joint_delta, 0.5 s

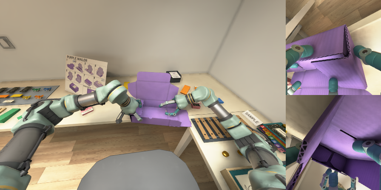R joints 35 48 -25 99 -108 86 17, 518 -202 46, 23 78 -58, -96 28 -1, 73, tips 0 -45 147, 38 22 146, -39 22 147. L joints 76 23 -75 115 -143 100 140, 474 -17 67, 25 -34 -91, 17 94 -30, 74, tips 0 45 146, 39 -23 147, -39 -22 147. Torso joints 270. Base. Head -7 40. Camera 108 -10 515, 76 -9 -65, -12 -99 0

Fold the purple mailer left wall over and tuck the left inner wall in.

R488498500497499493492526t500504499i542514493m500500500 L518485483439571508401491t500499500i499500500m512507500 B500500500
